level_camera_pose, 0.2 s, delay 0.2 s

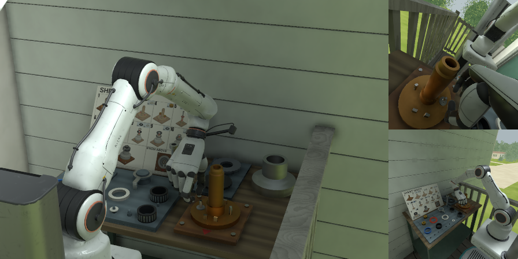R 8 885 1399, 7 100 -5, -43 -1 -90, 14, tips 24 42 154, 25 92 157, 9 62 101, -14 56 87, -31 56 78. Base. Camera 952, 0 42 91, 100 -1 0
R502721600507600495457499410014t500500500i500500500m500500500r500500500l500500500 B500500500

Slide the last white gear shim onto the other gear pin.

R475720599510599496503496400013t500499500i500499500m500500504r500500504l500500503
